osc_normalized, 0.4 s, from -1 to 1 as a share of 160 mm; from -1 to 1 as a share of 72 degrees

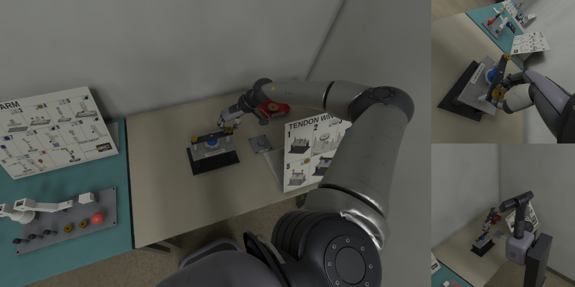R 487 -252 170, 0 0 -100, 37 93 0, 17, tips 13 24 104, 20 54 105, 5 53 104, -8 36 47. Base. Head -24 57. Camera 114 -32 743, 49 -22 -84, -41 -91 0

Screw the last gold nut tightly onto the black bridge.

[-0.003, -0.010, 0.016, -0.023, -0.010, 0.364, 0.46, -0.021, -0.143, 0.043, 0.013, 0.091, 0.025, 0.004, 0.065, 0.022, 0.000, 0.000, 0.000, 0.000, 0.000, 0.000, 0.000, 0.000]
